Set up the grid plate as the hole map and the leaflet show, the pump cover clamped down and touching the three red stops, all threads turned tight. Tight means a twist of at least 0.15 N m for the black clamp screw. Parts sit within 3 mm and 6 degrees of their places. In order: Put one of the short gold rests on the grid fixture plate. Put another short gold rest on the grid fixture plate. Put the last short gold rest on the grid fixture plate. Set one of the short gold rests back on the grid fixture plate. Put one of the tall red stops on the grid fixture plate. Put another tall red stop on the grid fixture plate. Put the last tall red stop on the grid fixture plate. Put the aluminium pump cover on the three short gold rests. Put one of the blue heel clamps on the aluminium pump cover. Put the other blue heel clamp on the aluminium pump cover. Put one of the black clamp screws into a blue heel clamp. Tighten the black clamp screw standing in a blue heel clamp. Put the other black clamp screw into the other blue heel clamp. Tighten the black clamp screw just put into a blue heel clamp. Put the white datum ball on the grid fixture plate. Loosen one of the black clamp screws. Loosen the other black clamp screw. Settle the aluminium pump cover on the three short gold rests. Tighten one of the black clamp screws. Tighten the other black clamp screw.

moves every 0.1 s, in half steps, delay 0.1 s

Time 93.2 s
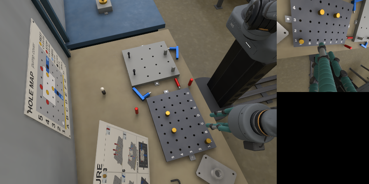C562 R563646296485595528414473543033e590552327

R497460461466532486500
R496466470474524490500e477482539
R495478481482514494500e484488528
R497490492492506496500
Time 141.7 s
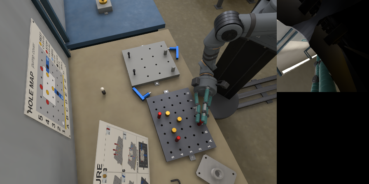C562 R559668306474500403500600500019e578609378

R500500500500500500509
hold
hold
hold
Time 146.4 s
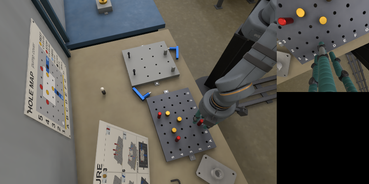C562 R559669305501600500450500587038e589554334

hold
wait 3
R500500500500500500462
hold
hold
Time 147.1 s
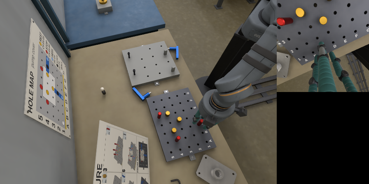C562 R559670305501600500450500587038e589555334

hold
hold
hold
hold
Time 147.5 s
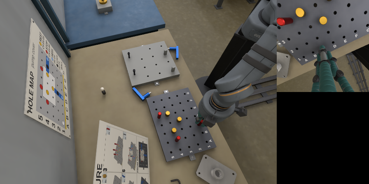C562 R559670305501600500450500587015e589555334

hold
hold
hold
hold
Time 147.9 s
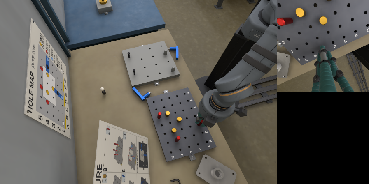C562 R559670305501600500450500587014e589555334

hold
R500480500
R499460498
R486444496
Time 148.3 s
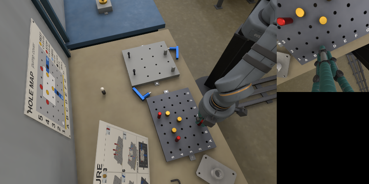C562 R559668305501600500450500587014e590554334

R471442492
R439450484500500500500
R410462477
R394482472
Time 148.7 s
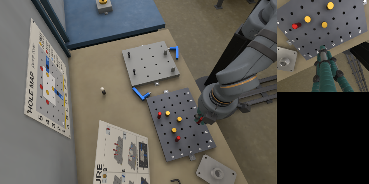C562 R552656303500600500450500587014e589552337

R392500470
R409514475
R427524479
R438528483
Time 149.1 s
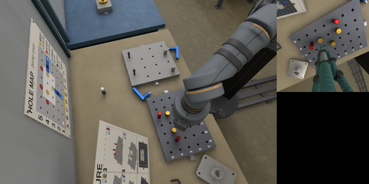C562 R531655297501600501450500587014e573567335

R452536487
R468542492
R485532494
hold
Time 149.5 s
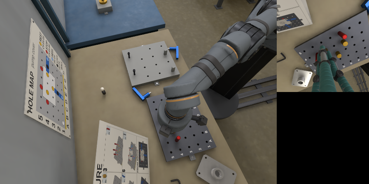C562 R521662295501600500450500587014e564586334

R499500498
hold
hold
hold
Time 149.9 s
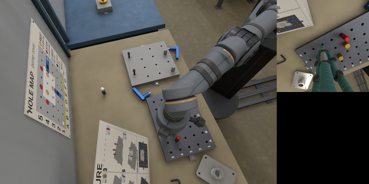C562 R520664294500600500450500587014e564589334

hold
R500504500501500502500
R500508500500500503500
R500510500500500503500
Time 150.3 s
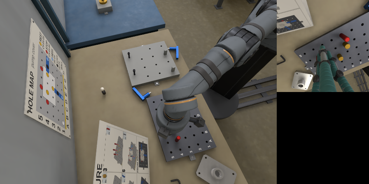C562 R520665295500600500450500587014e564589334

R502508499
R500508500
R500510500
R500512500
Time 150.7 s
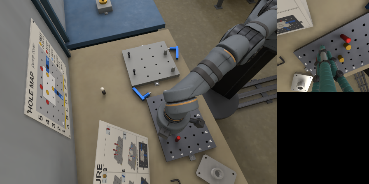C562 R520666295499600500450499587014e565586333

R500514500
R500512500
R500510500
R500506500
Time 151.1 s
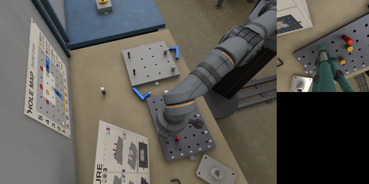C562 R520669295499600500450499587014e565587333

hold
hold
R500500500500500500514
hold
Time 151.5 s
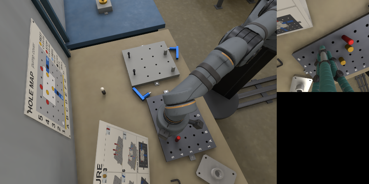C562 R520670295499600500450499587014e565588333

hold
hold
hold
hold
R500482500500500500534
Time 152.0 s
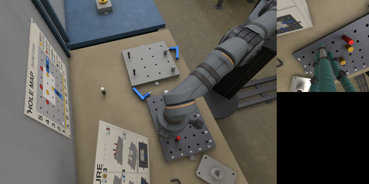C562 R520670295499600500450499587028e565588333

R500462500
R506450498
R517450492
R542458469498500501500
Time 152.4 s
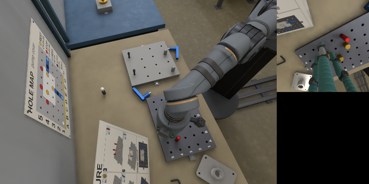C562 R520663295499600500450499587042e565584334

R569468448497502502500
R587480436496502501500
R589488432496502501500
R588498433497504502500e552472466
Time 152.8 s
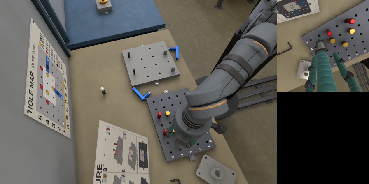C562 R533656285498600497451501587062e575572329

R588504433497504502500e554480468
R586510432496502501500e557492465
R586516432496502501500
R582526433496502501500
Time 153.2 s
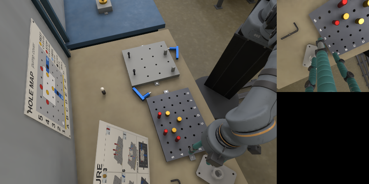C562 R552657270496600495453503588062e587568321

R573538440496502501500
R548542457
R527540473496500501500
R509524488
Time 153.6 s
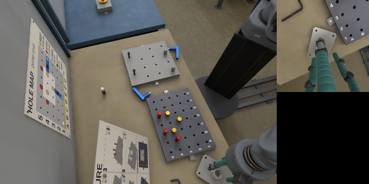C562 R567664258495600493454504589062e597573314

hold
hold
R500500500
R500504500
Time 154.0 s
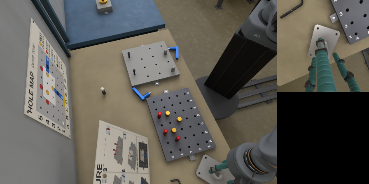C562 R569667257495599491454505589062e597574313

R500516497
R500530497
R499538496500498497500
R498538497
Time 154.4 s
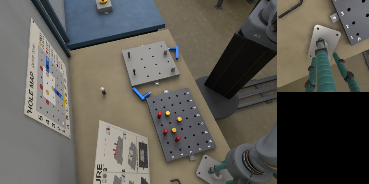C562 R569670256495599491454505589062e597576312

R496530498500500500500
R499520498
hold
R500502500
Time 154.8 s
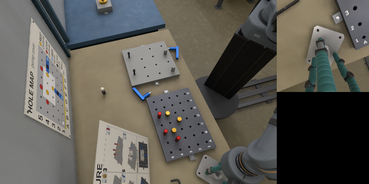C562 R568677256496600492454505588062e596581311

hold
hold
R500500500500500500460
R500500500500500500460
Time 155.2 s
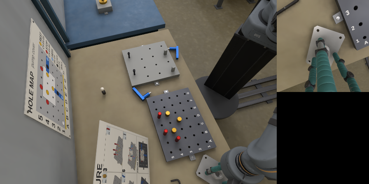C562 R568677256495600491454505588062e596581311

R500500500500500500460
R500500500500500500460
R500500500500500500460
R500500500500500500460
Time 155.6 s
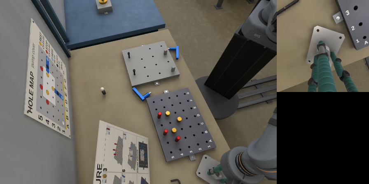C562 R568677256496600491454506588040e596581311

hold
hold
hold
hold
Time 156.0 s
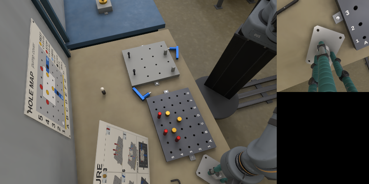C562 R568677256496600492454505588040e596581311

hold
hold
R500484497
R497462500498504501500
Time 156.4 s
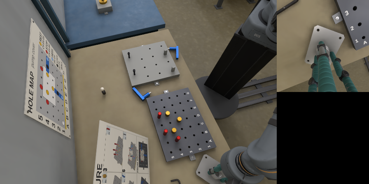C562 R568677256496600492453505588040e596582311

R489438511500512500500
R476426531500520500500
R462426553499526498500
R452438571500530497500
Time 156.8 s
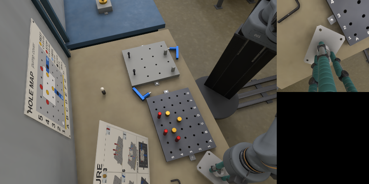C562 R566666259495600492461505592038e596573314

R443454583502534499500
R440466585502534499500
R441474587503534498500
R441482587503534498500
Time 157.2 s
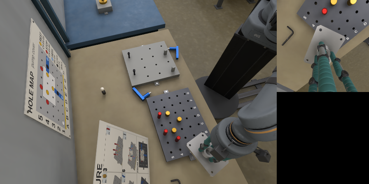C562 R555656275494600493484506598038e591561325

R440490588502532499500
R440494588500530500500
R443500586503530500500
R446504581503528500500
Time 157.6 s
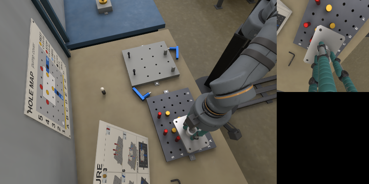C562 R542654294494600495508505600038e584555335

R459512561500518500500
R473516539500510500500
R488510520
hold
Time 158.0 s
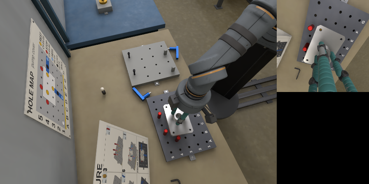C562 R532657307494600497523505597038e578555342

hold
hold
hold
hold
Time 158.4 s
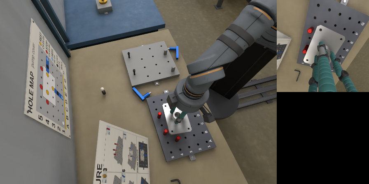C562 R532657308494600497523504597038e577555342

R499500498502494499500
R499502498503488498500
R497504500502486496500
R497504500502488496500
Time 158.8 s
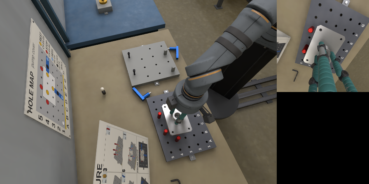C562 R532658308495600498517502598038e576556341

R500512500
R500520500
R501522502
R501518502
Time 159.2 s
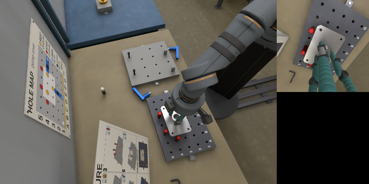C562 R531662308497600499513501599038e574559340

R500512500
R500508500
R502506499
R502502499
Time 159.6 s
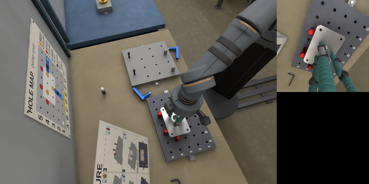C562 R531665308497600499513501599038e573561340

R498500497
R496500495
R498500494
R498500494
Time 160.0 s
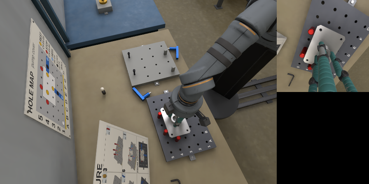C562 R531665307498600499513501599038e573562339

hold
hold
hold
R499504498500500500514
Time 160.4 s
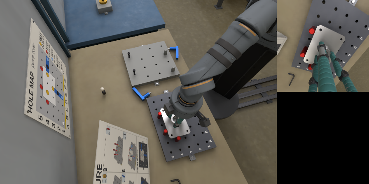C562 R531665307497600499513501599038e573562339

hold
hold
hold
hold
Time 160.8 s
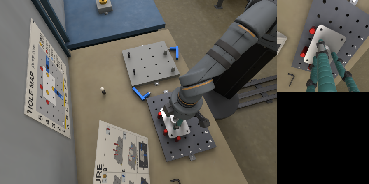C562 R531666306497600499513501599052e573563339

hold
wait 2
R501480502500498500496
R501462502
R501454502
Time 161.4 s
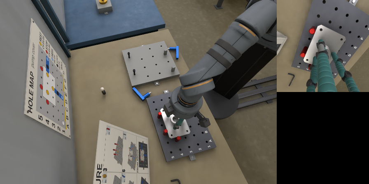C562 R531665306497600499513501599052e573562339

R500460500
R500476500
R500492500
hold
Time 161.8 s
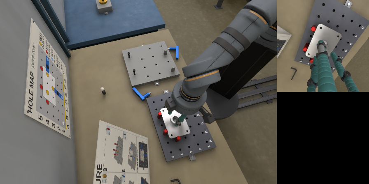C562 R531656307497600499513501599048e575558341

hold
R482504516500520500490
R462508535498542501500
R439508558497568500500
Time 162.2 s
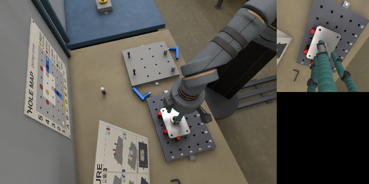C562 R529657309497600500523501597047e574558341

R426506571496590498500
R418504577496602498500
R418504577494606499500
R418506577494608499500
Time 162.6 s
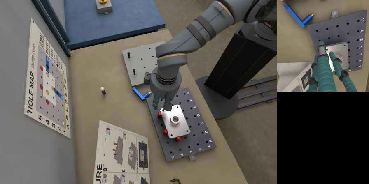C562 R513658324498600499578503562038e565563349

R418512577496608498500
R422528572496604498500
R430542563497592500500
R453550540497566500500
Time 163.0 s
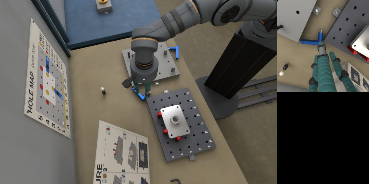C562 R496662340498600498599502487038e553574360

R475548517498538501500
R492530503500516503500
hold
hold
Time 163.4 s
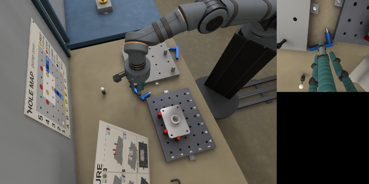C562 R491670344497600497593501463038e548584363

R499498498500500500500
hold
hold
R500516500
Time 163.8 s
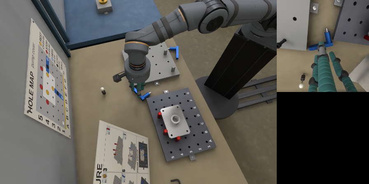C562 R491670344497600497593502462038e548584363

R500532500
R499540498
R496536498
R499528498
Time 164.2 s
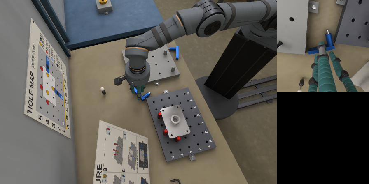C562 R491677344498600497593501463038e547587363

R500518500
R500508500
hold
hold
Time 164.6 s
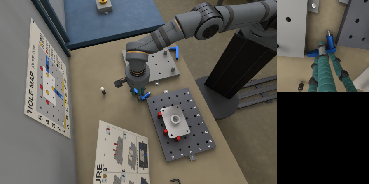C562 R491680344497600497593502463038e547590363

R500500500501500502462
hold
R499500498500500500500
hold
hold
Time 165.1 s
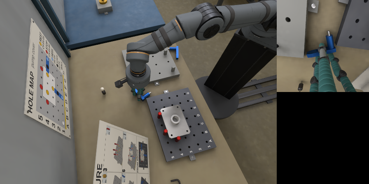C562 R491680343497600498593502463025e547590362

hold
hold
hold
hold
